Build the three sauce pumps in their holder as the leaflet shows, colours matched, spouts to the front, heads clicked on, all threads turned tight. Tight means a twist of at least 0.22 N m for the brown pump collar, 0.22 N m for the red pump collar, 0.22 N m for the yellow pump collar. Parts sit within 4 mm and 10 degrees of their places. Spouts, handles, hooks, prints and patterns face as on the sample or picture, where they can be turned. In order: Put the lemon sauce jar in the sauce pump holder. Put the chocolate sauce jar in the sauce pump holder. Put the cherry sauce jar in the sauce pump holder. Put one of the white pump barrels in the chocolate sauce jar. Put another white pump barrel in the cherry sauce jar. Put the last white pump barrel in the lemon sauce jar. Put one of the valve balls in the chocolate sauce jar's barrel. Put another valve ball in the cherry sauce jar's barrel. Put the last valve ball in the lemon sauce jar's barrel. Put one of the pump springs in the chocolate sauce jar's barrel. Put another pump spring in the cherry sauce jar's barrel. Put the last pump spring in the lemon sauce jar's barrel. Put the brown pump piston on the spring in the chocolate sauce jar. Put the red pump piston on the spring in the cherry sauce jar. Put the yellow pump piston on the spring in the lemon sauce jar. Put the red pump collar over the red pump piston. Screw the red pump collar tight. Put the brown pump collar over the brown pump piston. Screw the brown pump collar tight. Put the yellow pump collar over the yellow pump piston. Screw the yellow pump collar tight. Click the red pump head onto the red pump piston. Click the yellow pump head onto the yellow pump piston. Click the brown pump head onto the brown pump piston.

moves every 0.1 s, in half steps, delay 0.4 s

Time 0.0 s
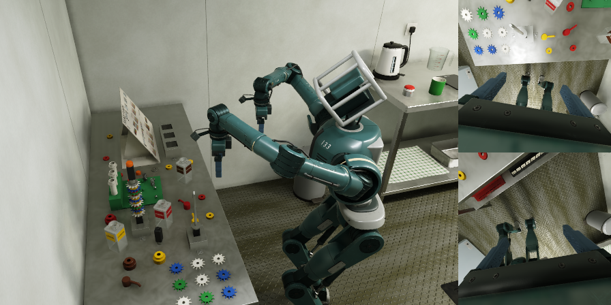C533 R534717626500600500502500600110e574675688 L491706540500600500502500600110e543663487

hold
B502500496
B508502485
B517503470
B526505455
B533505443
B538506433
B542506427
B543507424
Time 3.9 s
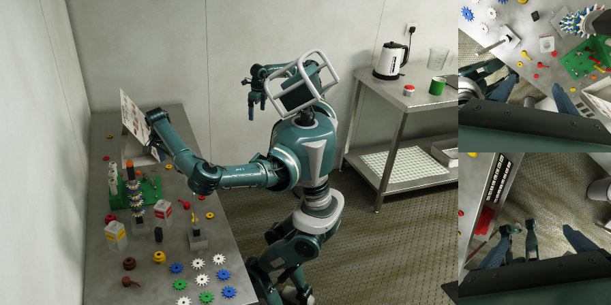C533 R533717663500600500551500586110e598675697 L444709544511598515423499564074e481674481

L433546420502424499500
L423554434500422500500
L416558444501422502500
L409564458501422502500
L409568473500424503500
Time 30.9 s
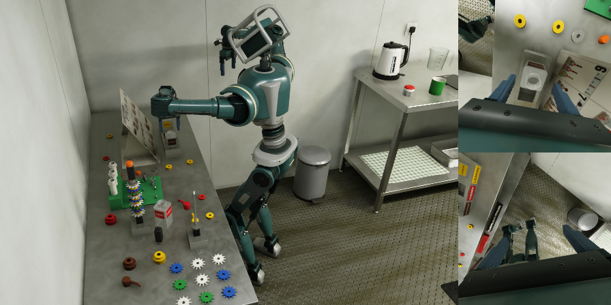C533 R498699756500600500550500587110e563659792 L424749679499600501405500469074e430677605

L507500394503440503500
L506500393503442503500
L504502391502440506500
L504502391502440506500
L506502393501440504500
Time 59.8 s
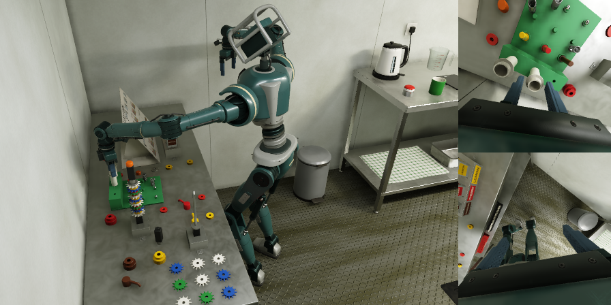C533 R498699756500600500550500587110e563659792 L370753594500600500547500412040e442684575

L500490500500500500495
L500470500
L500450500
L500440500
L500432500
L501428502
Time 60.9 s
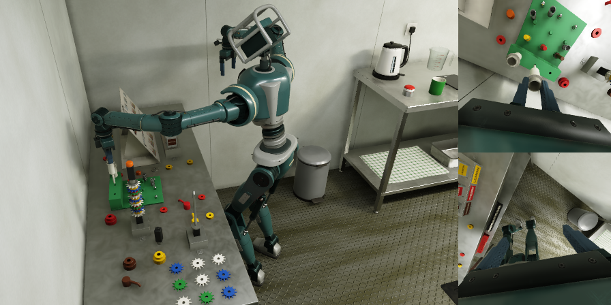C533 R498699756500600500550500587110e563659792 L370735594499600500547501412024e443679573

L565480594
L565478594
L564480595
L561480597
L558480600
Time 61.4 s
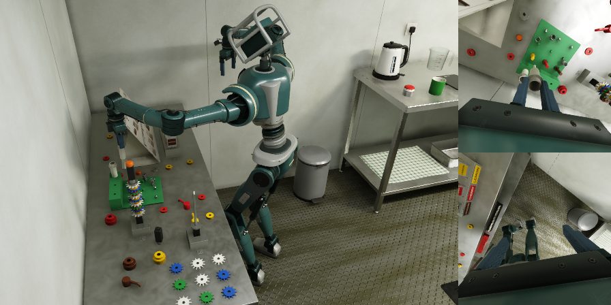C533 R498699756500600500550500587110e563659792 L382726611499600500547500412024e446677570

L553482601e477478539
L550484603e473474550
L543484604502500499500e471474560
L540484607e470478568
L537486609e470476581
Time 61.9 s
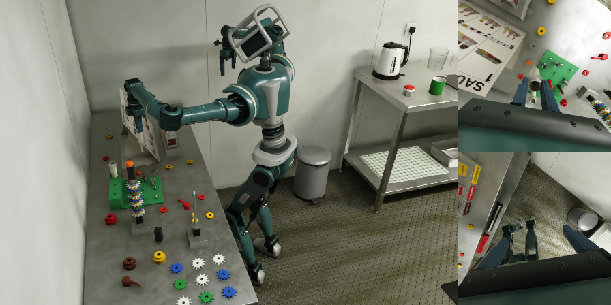C533 R498699756500600500550500587110e563659792 L399720639499600500547500412024e442673576

L532488610
L527488612
L524488612
L523488615
L522490613
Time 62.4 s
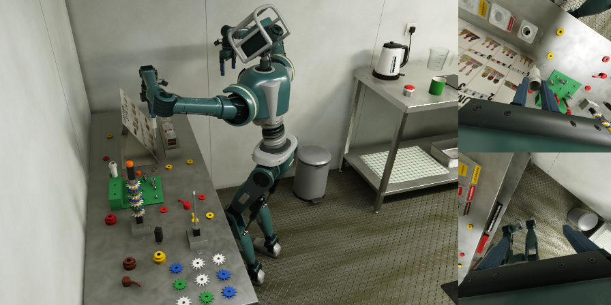C533 R498699756500600500550500587110e563659792 L409717663500600500547500412024e436667590

L520500605
L517516591
L514544568
L507576538
L501586514e494532512
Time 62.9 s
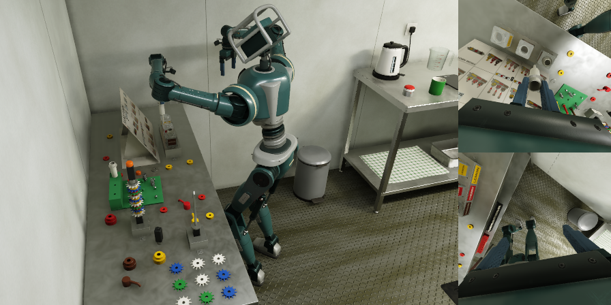C533 R498699756500600500550500587110e563659792 L415714695500600500547500412024e431663621

L500572503
L500546500
hold
hold
L499498498
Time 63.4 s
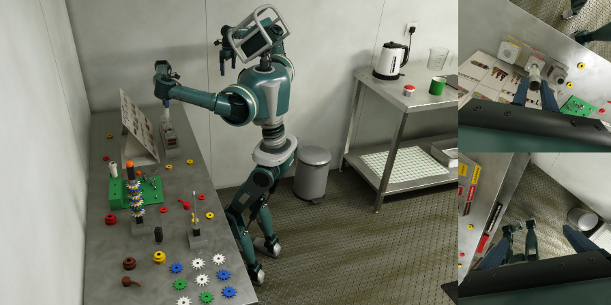C533 R498699756500600500549500587110e563659792 L417729705500600500547500412024e431669631

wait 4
L500502500498500501500
L500508500498500504500
L500510500498500507500
L499512498498500507500
L499510498497500505500
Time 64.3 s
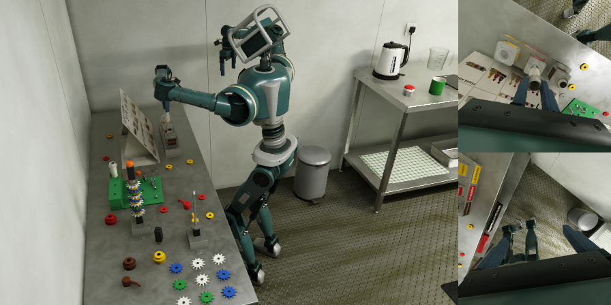C533 R498699756500600500550500587110e563659792 L417733705500600500547500412024e430671631

L500512500
L500512500
L500512500
L499512498
L499514498
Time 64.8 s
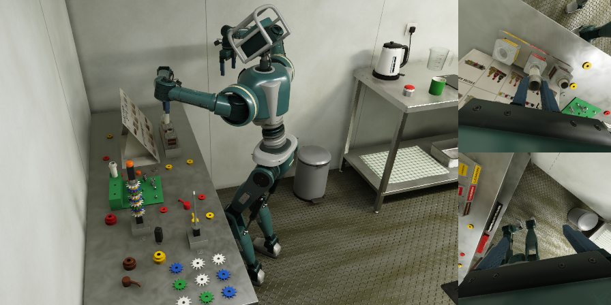C533 R498699756500600500550500587110e563659792 L417736705495600498547500412024e431671632

L500514500
L500512500
L500512500
L500512500
L500512500
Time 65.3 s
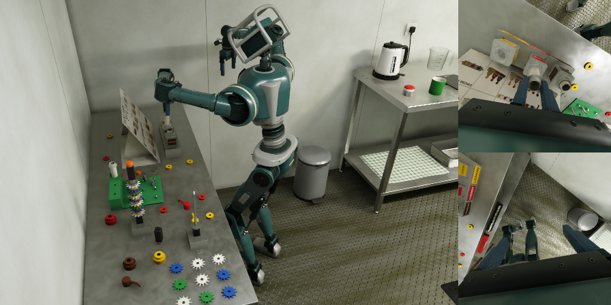C533 R498699756500600500550500587110e563659792 L417739705495600498547500412024e430673632

L500512500
L500512500
L499512498
L499512498
L500512500
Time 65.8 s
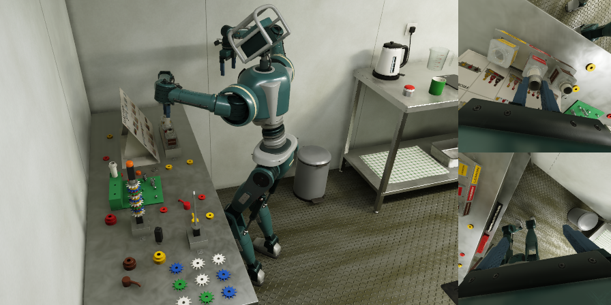C533 R498699756500600500550500587110e563659792 L417742705495600498547500412024e430674632

L500512500
L500512500
L500512500
L500512500
L500512500
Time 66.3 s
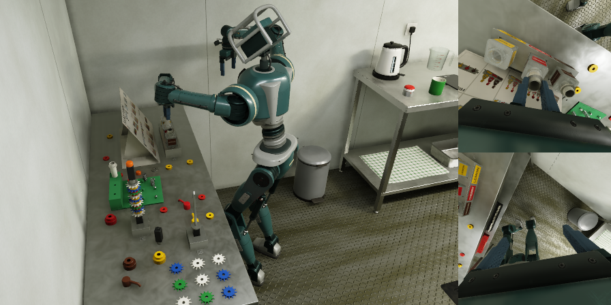C533 R498699756500600500550500587110e563659792 L417745705495600498547500412024e430676632

L500512500
L500512500
L500510500
L500512500
L500512500
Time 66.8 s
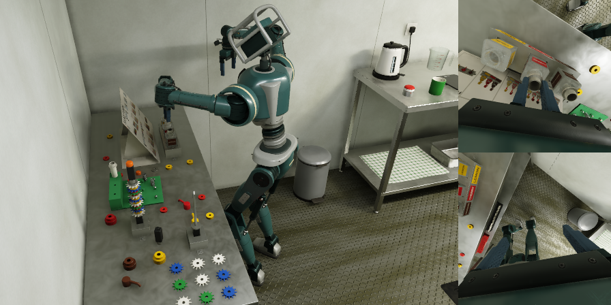C533 R498699756500600500550500587110e563659792 L417748705495600498547500412024e430677633

L500512500
hold
hold
L500500500
hold
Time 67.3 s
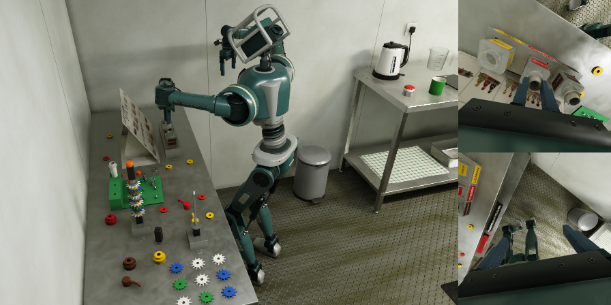C533 R498699756500600500550500587110e563659792 L417751705495600498547500412024e430679633

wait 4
L499500498500500500515
L499498498
L501482494
L500464487
L497462461
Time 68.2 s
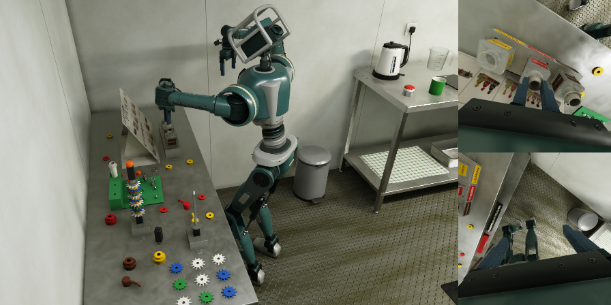C533 R498699756500600500550500587110e563659792 L417752705495600498547500412024e430679633

L496470434499500498504
L495486409500500497500
L495498396
L496504393
L493504393
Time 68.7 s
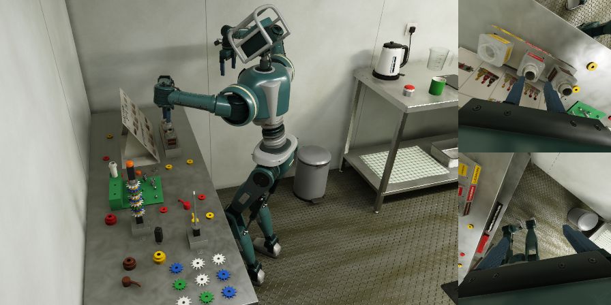C533 R498699756500600500550500587110e563659792 L417746699495600498547500412043e429676629

L489504391499500498500
L484504392500500497500
L476502394500500497500e532502410
L468500397
L456498402
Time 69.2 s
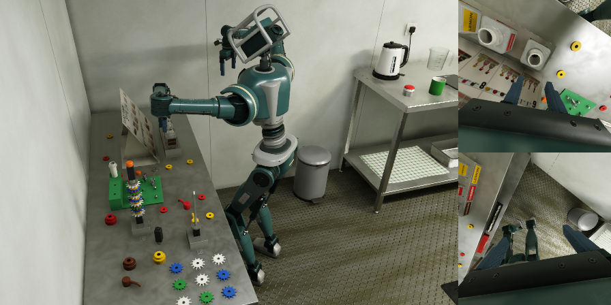C533 R498699756500600500550501587110e563659792 L415745672496600499547501412043e430675603

L445500403499500498500
L435498411
L432498419500500497500
L423496424
L417496429
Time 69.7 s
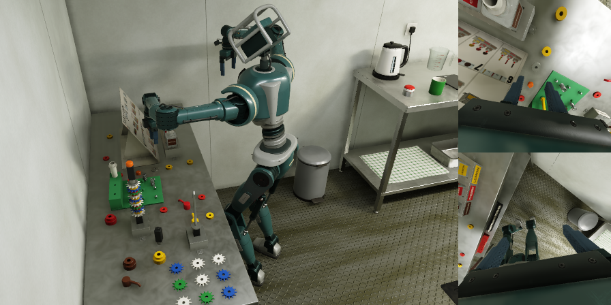C533 R498699756500600500550500587110e563659792 L405745643498600499547500411043e441678577

L413496434500500500500
L413496437e486496521
L413494437500500500500e480496532
L417494441e476498540
L435496455
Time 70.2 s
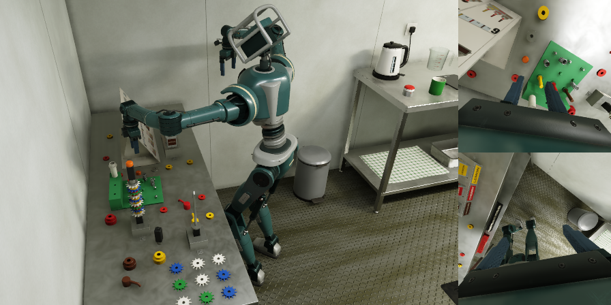C533 R498699756500600500550500587110e563659792 L386744623500600500547500411043e442680575

L455498470
L477498485
L491500495
hold
hold
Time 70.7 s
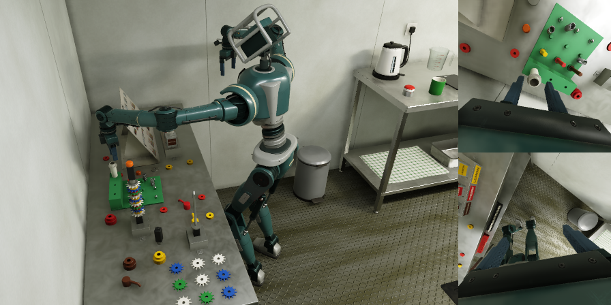C533 R498699756500600500550500587110e563659792 L368743611500600500547500412043e438679582

hold
hold
hold
L502514499
L502528499
L503540497
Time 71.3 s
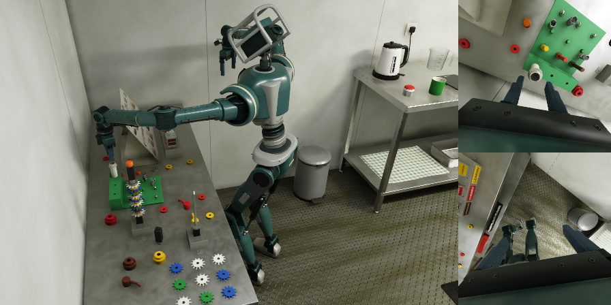C533 R498699756500600500550500587110e563659792 L366743609500600500547500411043e437680584

L502540499
L502530499
L500520500
hold
hold
L500500500
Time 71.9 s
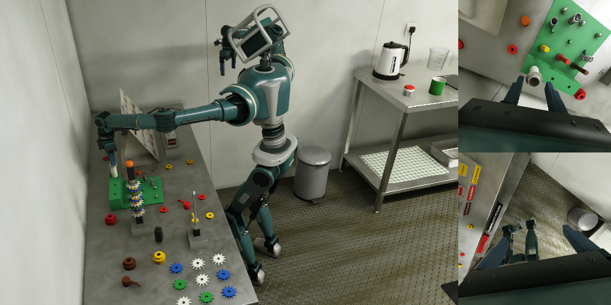C533 R498699756500600500550500587110e563659792 L367750609500600500547500412043e436682584

L500500500500500500478
hold
hold
hold
hold
